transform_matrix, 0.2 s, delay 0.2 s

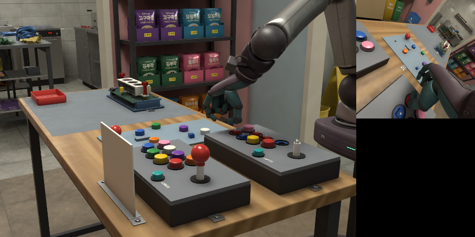R 563 54 66, 0 1 -100, 42 -91 -1, 19, tips 17 23 107, 17 71 108, 6 44 74, -10 41 66, -21 39 60. Camera 1038 922 363, -36 -89 -28, -92 38 -1
matrix: 0.907 0.421 -0.001 0.563 0.421 -0.907 0.005 0.054 0.001 -0.005 -1.000 0.066; gripper: 0.019; thumb: 0.017 0.023 0.107; index: 0.017 0.071 0.108; middle: 0.006 0.044 0.074; ring: -0.010 0.041 0.066; little: -0.021 0.039 0.060

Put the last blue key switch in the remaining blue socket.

matrix: 0.997 0.076 0.005 0.592 0.076 -0.997 0.002 -0.039 0.005 -0.001 -1.000 0.031; thumb: 0.016 0.023 0.107; index: 0.016 0.071 0.108
